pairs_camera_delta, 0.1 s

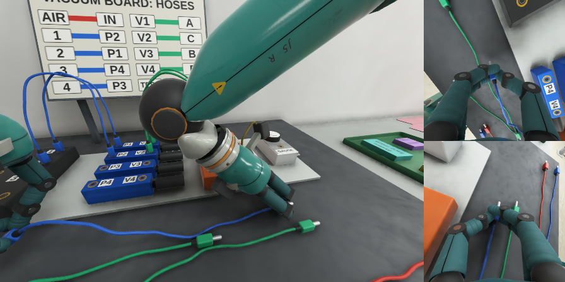R 116 108 271, 68 60 43, 49 7 -87, 0, tips 0 -7 142, 12 -3 141, -12 14 146. L -252 107 187, -18 88 43, 30 -37 88, 0, tips 0 8 143, 12 1 143, -12 -14 147. Base. Head 0 29. Camera 245, 0 -88 -48

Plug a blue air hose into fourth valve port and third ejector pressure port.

R: position x=-4 y=-17 z=-9 rotation rx=-1.0 ry=-2.4 rz=+5.5 thumb thumb_x=+0 thumb_y=+16 thumb_z=-9 index index_x=+0 index_y=-7 index_z=-4 middle middle_x=+0 middle_y=-22 middle_z=-10 | L: position x=+0 y=+0 z=+0 rotation rx=+0.1 ry=+0.0 rz=+0.0 thumb thumb_x=+0 thumb_y=-8 thumb_z=-4 index index_x=+0 index_y=+2 index_z=-2 middle middle_x=+0 middle_y=+15 middle_z=-6 | base forward=+0 left=+0 turn_left=+0.0
